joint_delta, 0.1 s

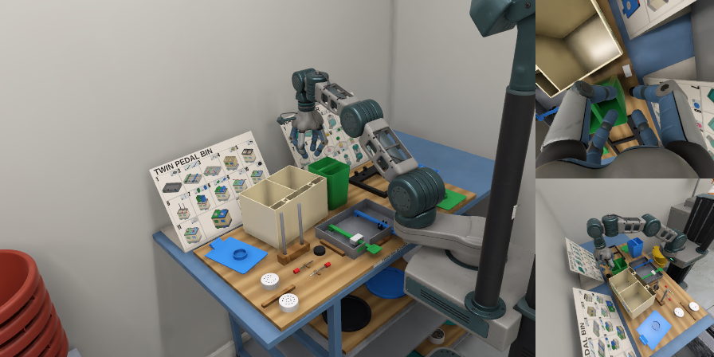R joints -27 34 48 39 4 94 57, 706 15 211, 0 0 -100, 38 -92 0, 42, tips 0 -30 157, 32 0 157, 0 31 157, -30 0 158. Torso joints 574. Base. Camera -431 1003 926, 72 -50 -48, -61 -79 -10

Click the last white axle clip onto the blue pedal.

R424613444599470458414494t500502500i497500500m500497499r504500500 B500500500
